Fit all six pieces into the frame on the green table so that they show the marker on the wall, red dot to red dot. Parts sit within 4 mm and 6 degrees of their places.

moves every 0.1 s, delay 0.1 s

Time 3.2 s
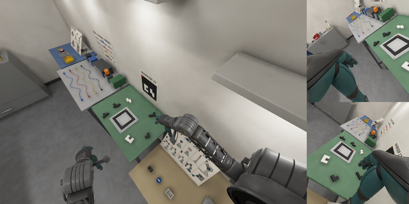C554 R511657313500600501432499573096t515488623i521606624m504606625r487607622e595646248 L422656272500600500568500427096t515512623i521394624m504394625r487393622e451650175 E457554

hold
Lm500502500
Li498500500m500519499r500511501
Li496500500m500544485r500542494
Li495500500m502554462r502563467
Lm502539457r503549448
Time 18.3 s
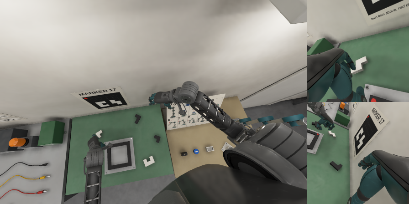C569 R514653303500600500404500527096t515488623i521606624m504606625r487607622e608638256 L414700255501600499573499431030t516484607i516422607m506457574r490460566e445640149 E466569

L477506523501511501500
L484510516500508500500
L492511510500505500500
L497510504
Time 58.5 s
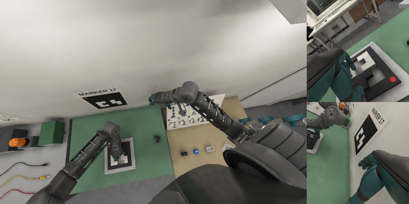C569 R514653303500600500404500527096t515488623i521606624m504606625r487607622e608638256 L444701242497600498484501599028t516483607i516423608m506457574r490460566e410619197 E466569

hold
L505499502500498500500t500502501i500498500
L511498504500495500500
L522498507500490500500
L533498510501484500500
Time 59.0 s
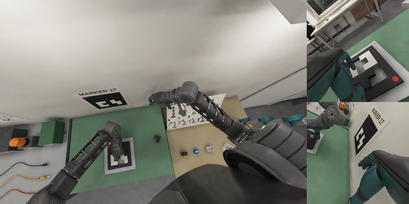C569 R514653303500600500404500527096t515488623i521606624m504606625r487607622e608638256 L446701242497600498481501598031t516485607i516422608m506457574r490460566e410619197 E466569

L543498513501479499500
L547499514501477499500
L549500515501476500500
L549500516501476500500
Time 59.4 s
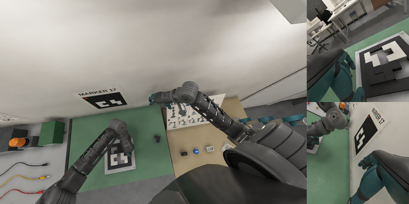C569 R514653303500600500404500527096t515488623i521606624m504606625r487607622e608638256 L463700248498600498453501588031t516485608i516421608m506457574r490460566e417625200 E466569

L549499516501476499500
L548499515501476499500
L548500515501476499500e518511502
L548500515501476499500
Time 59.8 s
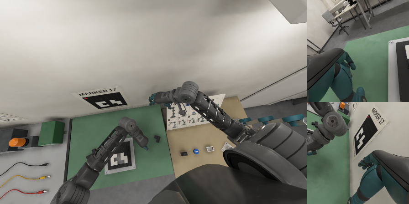C569 R514653303500600500404500527096t515488623i521606624m504606625r487607622e608638256 L484700255498600498425500566031t516485608i516421608m506457574r490460566e426631201 E466569

L546501514501477499500
L541503512501480499500
L529508509501485500500
L518512506501491500500
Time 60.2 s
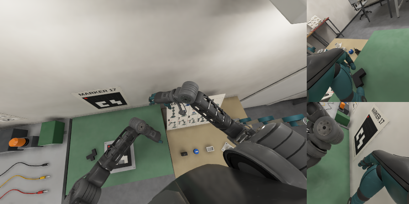C569 R514653303500600500404500527096t515488623i521606624m504606625r487607622e608638256 L504701261499600498407500537031t516485608i516421608m506457574r490460566e435636202 E466569

L508512502501496500500
L503509500
hold
L499501500
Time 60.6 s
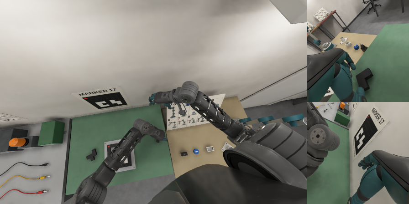C569 R514653303500600500404500527096t515488623i521606624m504606625r487607622e608638256 L509706262499600499404500529031t516485608i516421608m506457574r490460566e439638202 E466569

hold
hold
L500502501
L499504501500499500500
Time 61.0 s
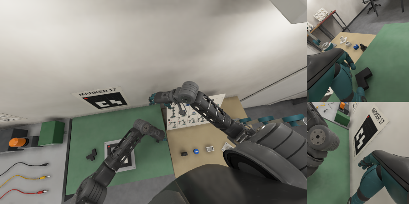C569 R514653303500600500404500527096t515488623i521606624m504606625r487607622e608638256 L509706262499600499404500529031t516485608i516421608m506457574r490460566e439638202 E466569

L499507500
L499509500
L500508500
L500505501
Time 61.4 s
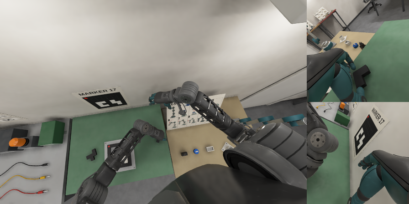C569 R514653303500600500404500527096t515488623i521606624m504606625r487607622e608638256 L509709262499600499404500528031t516485608i516421608m506457574r490460566e440638202 E466569

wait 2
L500500500
hold
Lt500496499i500505500
Lt500495499
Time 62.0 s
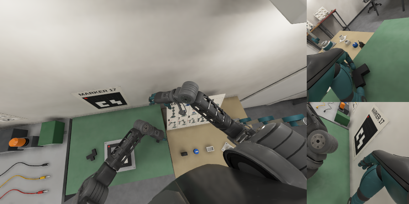C569 R514653303500600500404500527096t515488623i521606624m504606625r487607622e608638256 L509710262499600499404500528031t516485608i516421608m506457574r490460566e441638202 E466569

Li500505500
Lt500499500i500501500
Lt500497499i500502499m500500499r500500499
Lt501496499i501504499m500500497r500500497
L500499500
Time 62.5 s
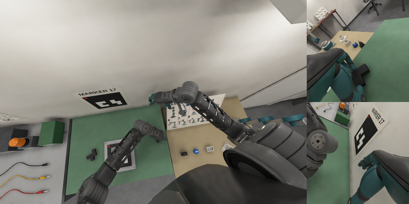C569 R514653303500600500404500527096t515488623i521606624m504606625r487607622e608638256 L509710262499600499404500528025t516481607i516426608m506457574r490460566e441638202 E466569

L500496500t501496499m500500497r500500497
L500491500t500496499i500504499m500500497r500500497
L500484500m500500497
L500480500m500500497r500500497
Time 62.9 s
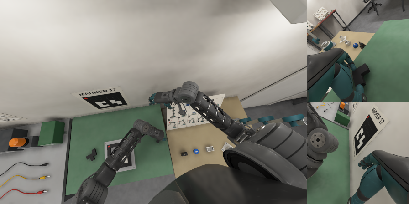C569 R514653303500600500404500527096t515488623i521606624m504606625r487607622e608638256 L509708262499600499404500528024t517480606i517426608m506457570r490460562e440638202 E466569

L499483500
L500488499m500500497r500499497
L501494500
hold
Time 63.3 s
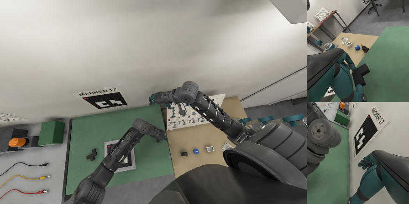C569 R514653303500600500404500527096t515488623i521606624m504606625r487607622e608638256 L509701262499600499404499528024t516480606i516426607m506457566r490459558e438637202 E466569

L500500500m500499498r500499499
hold
L499500499500499500500
L497498499500497500500
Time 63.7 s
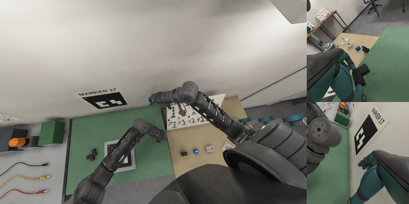C569 R514653303500600500404500527096t515488623i521606624m504606625r487607622e608638256 L509701262499600499404500528025t516480606i516426607m506456564r490458557e438637202 E466569

L492496498500494500500
L481495495500486499500
L470496491500478499500
L459498487500470500500
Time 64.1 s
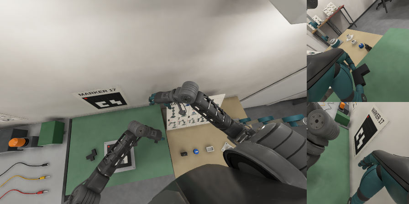C569 R514653303500600500404500527096t515488623i521606624m504606625r487607622e608638256 L503699261500600499401500512025t516480606i516426607m506456563r490458557e434637196 E466569

L453500486500465500500
L451501485500463499500
L451501485500463499500
L451500486500463499500
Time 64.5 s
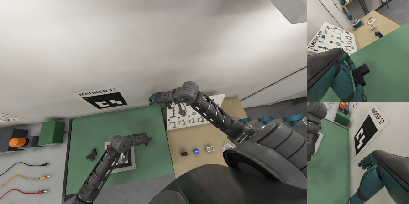C569 R514653303500600500404500527096t515488623i521606624m504606625r487607622e608638256 L483699255501600499408500461025t516480606i516426607m506456563r490458557e423634173 E466569

L451500486500463500500
L451501485499463500500
L451501485499463499500
L450501486500463500500
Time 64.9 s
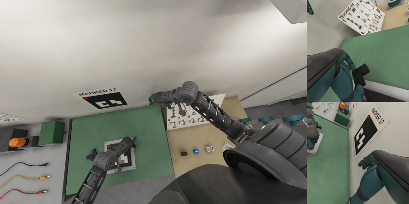C569 R514653303500600500404500527096t515488623i521606624m504606625r487607622e608638256 L461698248502600499443500418025t516480606i516426607m506456563r490458557e419626151 E466569

L450501486500463500500
L453502486499464500500e525498467
L456504487499466500500
L466508489499473500500
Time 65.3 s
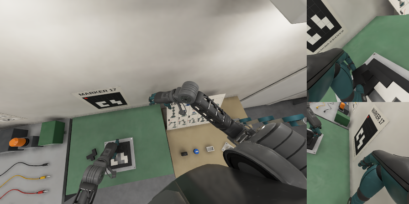C569 R514653303500600500404500527096t515488623i521606624m504606625r487607622e608638256 L440699242503600500493500400025t516480606i516426607m506456563r490458557e424622135 E466569

L477511492499482500500
L488511497499491501500
L497509499
L499505500
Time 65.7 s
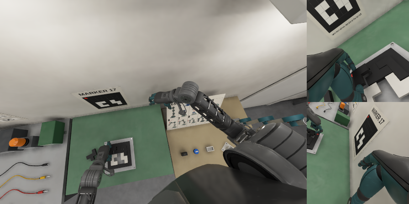C569 R514653303500600500404500527096t515488623i521606624m504606625r487607622e608638256 L431703240503600500516500401025t516480606i516426607m506456563r490458557e433624130 E466569

hold
L500500501
hold
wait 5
L500501500500499500500
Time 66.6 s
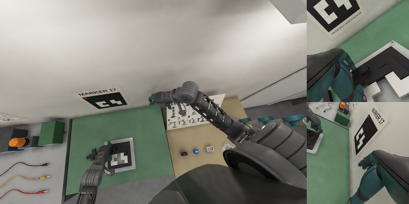C569 R514653303500600500404500527096t515488623i521606624m504606625r487607622e608638256 L431703240502600500516500401025t516480606i516426607m506456563r490458557e434625131 E466569

L500503500
L500504500500499499500
L499504501
L500504500
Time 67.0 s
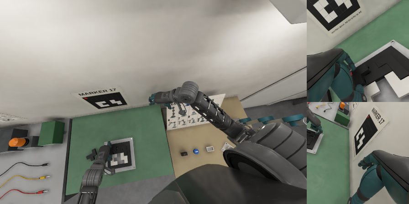C569 R514653303500600500404500527096t515488623i521606624m504606625r487607622e608638256 L431705240503600500517499402025t516480606i516426607m506456563r490458557e434625131 E466569

L501503498
L502502498
L501501499
hold
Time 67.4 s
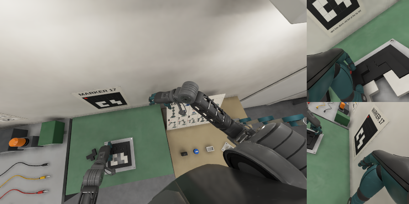C569 R514653303500600500404500527096t515488623i521606624m504606625r487607622e608638256 L432706239503600500517499402025t516480606i516426607m506456563r490458557e435626131 E466569

hold
hold
Lt500497500
Lt500499500i500501500
Lt500501500i500499500
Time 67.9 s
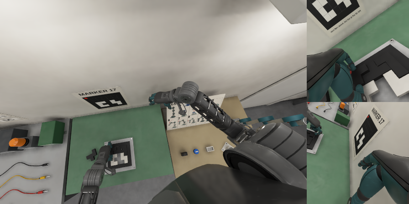C569 R514653303500600500404500527096t515488623i521606624m504606625r487607622e608638256 L432706239503600500517499402024t516480606i516426607m506456563r490458557e435626131 E466569

Lt499502500i500498500
hold
hold
Lt501500500i500499500m500501503r500501503
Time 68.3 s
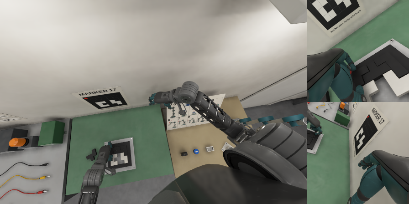C569 R514653303500600500404500527096t515488623i521606624m504606625r487607622e608638256 L432706239503600500517499402027t516482607i516424608m506456563r490458557e435626131 E466569

L500498500t501500500m500500506r500501505
L500496500m500501507r500502506
L499493500t500501500m500500506r500501505
L499490500m500500505r500500504
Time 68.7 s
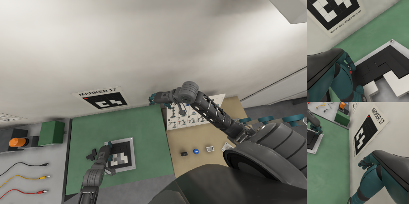C569 R514653303500600500404500527096t515488623i521606624m504606625r487607622e608638256 L432705239503600500517499402028t516482607i516423608m506456569r490459561e435626131 E466569

L500491500
L500494500
Lr500500501
L500499500
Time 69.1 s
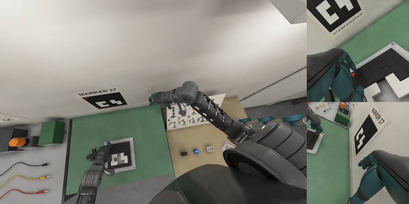C569 R514653303500600500404500527096t515488623i521606624m504606625r487607622e608638256 L432702239503600500517499402029t516483607i516423608m506456574r490459565e434624130 E466569

hold
hold
L496499499500499500500t500502501i500498500
L490498497500498500500
L479498494500495501500
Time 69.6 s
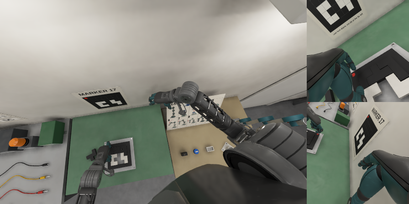C569 R514653303500600500404500527096t515488623i521606624m504606625r487607622e608638256 L431701239503600500518499402029t516484607i516423608m506456574r490459566e434624130 E466569

L468498490500492501500
L460499488500490501500
L455500487499488502500
L455502487499488502500
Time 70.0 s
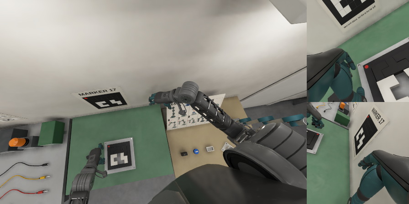C569 R514653303500600500404500527096t515488623i521606624m504606625r487607622e608638256 L418700235502600500529500404031t516485608i516421608m506456574r490459566e432621127 E466569

L459504488500489501500
L469507491500492501500
L480510494500495501500
L490510498500497501500
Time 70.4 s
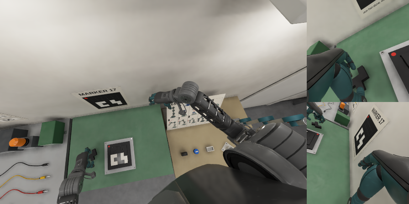C569 R514653303500600500404500527096t515488623i521606624m504606625r487607622e608638256 L401702230500600500543500410031t516485608i516421608m506456574r490459566e430620127 E466569

L497508500
L500504500
hold
hold
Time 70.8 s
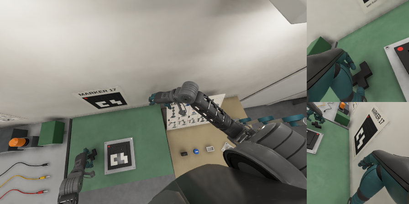C569 R514653303500600500404500527096t515488623i521606624m504606625r487607622e608638256 L398705230500600500546500411031t516485608i516421608m506456574r490459566e431621128 E466569

L500502500
L500505500
L500507500
L500509501
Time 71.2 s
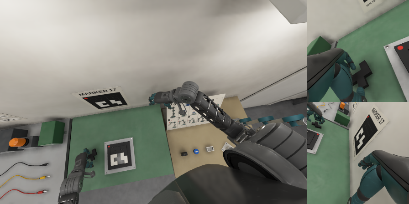C569 R514653303500600500404500527096t515488623i521606624m504606625r487607622e608638256 L398706230499600500546500411031t516485608i516421608m506456574r490459566e432622128 E466569

L500508500
L501505500
hold
L500501500
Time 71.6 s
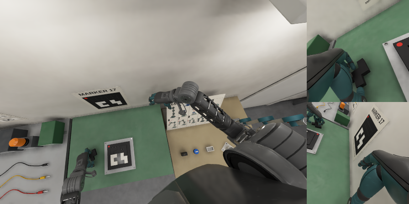C569 R514653303500600500404500527096t515488623i521606624m504606625r487607622e608638256 L398709230499600500546500411031t516485608i516421608m506456574r490459566e432623129 E466569

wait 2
Lt500496499i500505500
Lt500495499
Li500505500
Lt500499500i500501500
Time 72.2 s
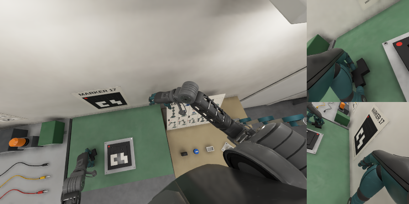C569 R514653303500600500404500527096t515488623i521606624m504606625r487607622e608638256 L398709230499600500546500411027t516482607i516425608m506456574r490459566e432623130 E466569

Lt500497499i500502499m500500499r500500499
Lt500496499i500504499m500500497r500500497
hold
L500496500t501496499i501505499m500500497r500500497
L500491500m500500497r500500497
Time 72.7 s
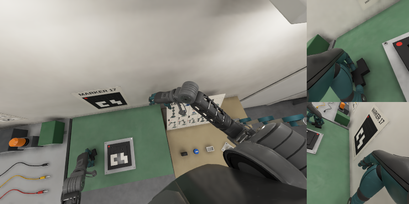C569 R514653303500600500404500527096t515488623i521606624m504606625r487607622e608638256 L398709230499600500546500411025t516481606i516426608m506456571r490459564e432623129 E466569

L500484500m500500497
L500480500t500496499m500500497r500500497
L499482500
L500488500m500500497r500499497
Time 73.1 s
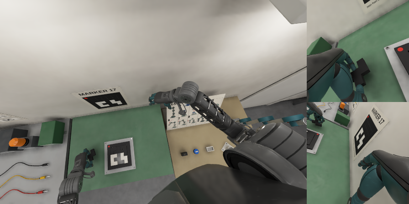C569 R514653303500600500404500527096t515488623i521606624m504606625r487607622e608638256 L398703230499600500546500411024t517480606i517426608m506456568r490459560e431621127 E466569

L500494500
L500498500
Lm500499498r500499499
hold
L500500500500501500500
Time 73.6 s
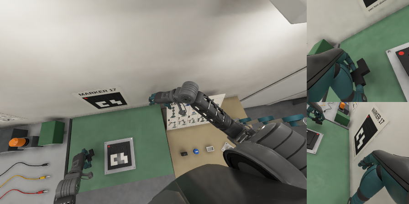C569 R514653303500600500404500527096t515488623i521606624m504606625r487607622e608638256 L398700230499600500546500411024t517480606i517426608m506456564r490458557e430619126 E466569

L503499500500504500500
L506497500500508500500
L514497500500517500500
L522498500500526499500
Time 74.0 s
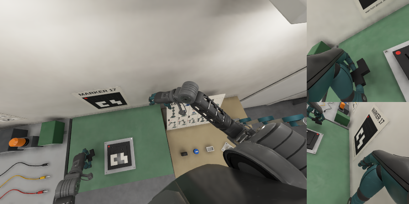C569 R514653303500600500404500527096t515488623i521606624m504606625r487607622e608638256 L399699230499600500540500408025t517480606i517426608m506455563r490458557e428617126 E466569

L528498500500533499500
L531499499500537499500
L529500497500537499500
L527500497500534499500
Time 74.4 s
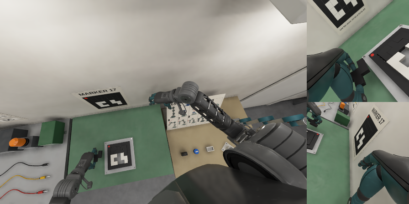C569 R514653303500600500404500527096t515488623i521606624m504606625r487607622e608638256 L411699230500600500494499400025t517480606i517426608m506455563r490458557e410602131 E466569

L528499498500535498500
L532499499500538498500
L533499501500539498500
L533500500500539498500
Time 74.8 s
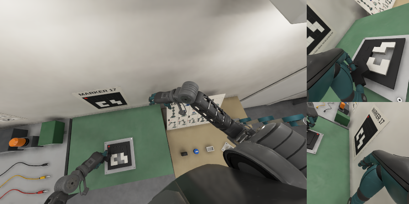C569 R514653303500600500404500527096t515488623i521606624m504606625r487607622e608638256 L423699228500600499444499417025t517480606i517426608m506455563r490458557e404599138 E466569

L532500500500539499500
L531501500500538499500
L525504500500531499500
L518508500500522499500
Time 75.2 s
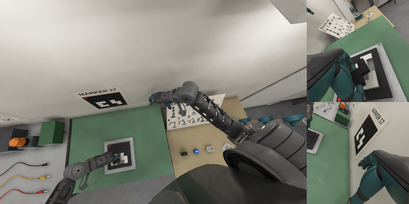C569 R514653303500600500404500527096t515488623i521606624m504606625r487607622e608638256 L437699228501600498408500461025t517480606i517426608m506455563r490458557e405608146 E466569

L510509499500513499500
L505508500500506500500
L501506500
hold
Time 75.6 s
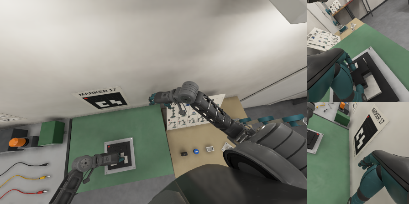C569 R514653303500600500404500527096t515488623i521606624m504606625r487607622e608638256 L442703228502600498401501483025t517480606i517426608m506455563r490458557e407614151 E466569

hold
L500500500
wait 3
L500501500
L499503501
